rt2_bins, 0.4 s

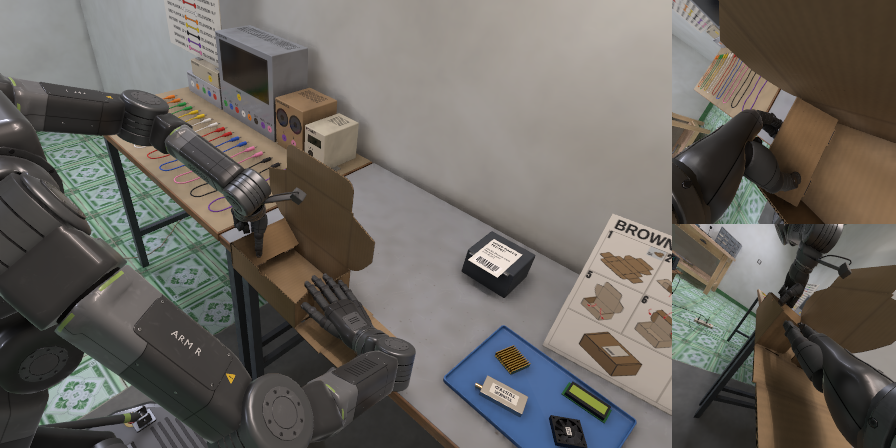R 427 -249 795, 13 51 -85, 19 83 53, 30, tips 55 104 75, 27 145 94, 5 153 102, -17 147 95, -40 122 86. L 440 9 860, -4 -7 -100, -55 -83 8, 61, tips 14 -9 124, 24 -93 125, 6 -78 125, -10 -40 66, -22 -39 60. Base. Camera -13 -678 1555, 57 55 -61, 72 -69 6

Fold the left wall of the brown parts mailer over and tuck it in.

0 128 128 128 128 128 128 216 128 128 128 128 127 128 128 128 128 128 127 129 128 129 127 130 131 124 157 110 127 100 128 128 128 128 128 128 128 133 128 128 128 128 128 128 128 128 128 128
